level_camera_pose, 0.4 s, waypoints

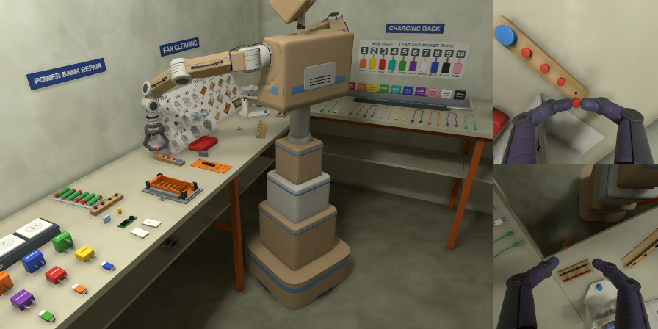R 303 540 2034, 0 100 0, -83 0 -55, 52, tips 0 -35 146, 0 34 147. L -469 692 1537, -1 100 0, -97 -1 -24, 10, tips 0 14 129, 0 -12 130. Base. Camera 1587, -2 46 89, 100 4 0
R576635759500600500417500445052t500500500i500500500 L383673634499600500403499476010t500500500i500500500 B500500500

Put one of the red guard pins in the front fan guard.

L383667635499600500403499476000t500498499i500504498
